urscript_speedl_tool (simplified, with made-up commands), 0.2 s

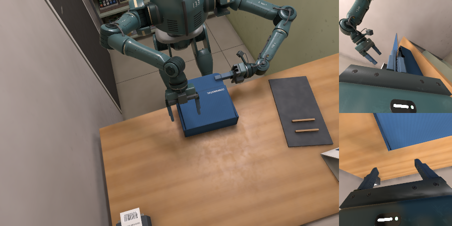R -39 797 430, 11 88 -47, 98 -1 21, 100. L 111 843 633, -98 0 -21, -5 97 25, 2. Base. Camera 971, -11 87 48, 99 13 0

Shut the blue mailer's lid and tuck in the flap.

right: speedl(in_tool([-0.065, 0.237, 0.120, 0.00, 0.04, 0.00]), a=5)
right: rq_move(24)
left: speedl(in_tool([-0.002, 0.073, 0.000, -0.02, -0.01, 0.41]), a=5)
left: rq_move(255)
set_base([0.000, 0.000, 0.00])
